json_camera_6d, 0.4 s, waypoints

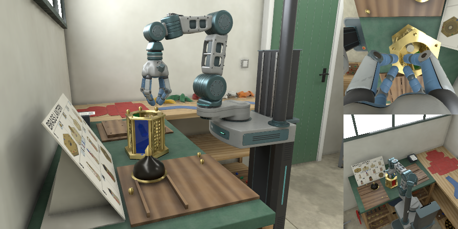R -65 -55 975, 0 97 24, -89 -11 44, 24, tips 0 -21 157, 21 0 157, 0 21 158, -21 0 157. Base. Camera 394, -1 -97 -24
{"arm": {"position": [-0.065, -0.055, 0.975], "rotation": [-0.457, 0.213, -0.864, -0.889, -0.108, 0.444], "gripper": 0.024, "thumb": [0.000, -0.021, 0.157], "index": [0.021, 0.000, 0.157], "middle": [0.000, 0.021, 0.158], "ring": [-0.021, 0.000, 0.157]}, "base": [0.000, 0.000, 0.000]}

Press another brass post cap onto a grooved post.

{"arm": {"position": [0.051, 0.034, 0.895], "rotation": [-0.456, 0.214, -0.864, -0.890, -0.102, 0.444], "gripper": 0.024, "thumb": [0.000, -0.021, 0.157], "index": [0.021, 0.000, 0.157], "middle": [0.000, 0.021, 0.158], "ring": [-0.021, 0.000, 0.157]}, "base": [0.000, 0.000, 0.000]}
